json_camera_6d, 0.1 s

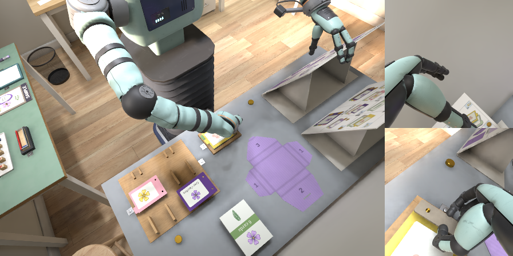R 154 -5 907, -14 34 93, 85 -45 29, 9, tips 15 23 91, 15 53 92, 5 38 55. L 351 -190 569, 27 78 57, -36 -47 81, 81, tips 13 10 103, 18 -89 104, 3 -89 105. Base. Camera 819, -9 -50 -86
{"right": {"position": [0.154, -0.005, 0.907], "rotation": [-0.513, -0.827, 0.231, 0.847, -0.446, 0.288], "gripper": 0.009, "thumb": [0.015, 0.023, 0.091], "index": [0.015, 0.053, 0.092], "middle": [0.005, 0.038, 0.055]}, "left": {"position": [0.351, -0.190, 0.569], "rotation": [-0.894, 0.422, -0.149, -0.356, -0.470, 0.808], "gripper": 0.081, "thumb": [0.013, 0.010, 0.103], "index": [0.018, -0.089, 0.104], "middle": [0.003, -0.089, 0.105]}, "base": [0.000, 0.000, 0.000]}

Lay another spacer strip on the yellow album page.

{"right": {"position": [0.155, -0.003, 0.911], "rotation": [-0.513, -0.827, 0.231, 0.848, -0.446, 0.288], "gripper": 0.000, "thumb": [0.015, 0.027, 0.089], "index": [0.016, 0.049, 0.091], "middle": [0.005, 0.037, 0.055]}, "left": {"position": [0.351, -0.190, 0.569], "rotation": [-0.894, 0.423, -0.149, -0.357, -0.470, 0.807], "gripper": 0.081, "thumb": [0.013, 0.010, 0.103], "index": [0.018, -0.089, 0.104], "middle": [0.003, -0.089, 0.105]}, "base": [0.000, 0.000, 0.000]}
